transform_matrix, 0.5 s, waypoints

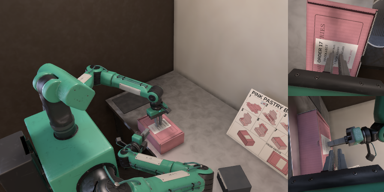R 458 158 131, 89 45 -8, 9 0 100, 10. L 564 199 98, 2 -7 -100, -100 6 -2, 13. Base. Camera -17 -638 1083, 41 68 -61, 83 -55 -7
right matrix: -0.453 0.090 0.887 0.458 0.891 0.002 0.455 0.158 0.039 0.996 -0.081 0.131; gripper: 0.010
left matrix: -0.061 -0.998 0.020 0.564 -0.995 0.059 -0.074 0.199 0.073 -0.025 -0.997 0.098; gripper: 0.013
base: 0.000 0.000 0.000

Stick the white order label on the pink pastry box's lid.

right matrix: -0.450 0.088 0.888 0.443 0.892 0.000 0.452 0.149 0.040 0.996 -0.079 0.151
left matrix: -0.062 -0.998 0.016 0.562 -0.995 0.061 -0.075 0.198 0.074 -0.021 -0.997 0.099
